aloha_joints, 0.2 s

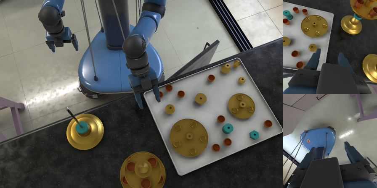R joints 2 -30 140 0 -109 -2, 240 -220 -1, 0 0 -100, 0 -100 0, 94. L joints -20 9 116 -23 -91 31, 566 131 108, 61 20 -77, 31 -95 1, 60. Torso joints 639. Base. Camera 910 74 1062, -37 3 -93, 8 100 0
[-0.352, 0.148, 2.025, -0.407, -1.588, 0.541, 0.63, 0.027, -0.531, 2.442, 0.000, -1.911, -0.027, 1.00, 0.639, 0.000, 0.000, 0.000]

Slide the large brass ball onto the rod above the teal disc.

[-0.226, 0.108, 2.015, -0.340, -1.502, 0.461, 0.63, 0.027, -0.531, 2.442, 0.000, -1.911, -0.027, 1.00, 0.639, 0.000, 0.000, 0.000]
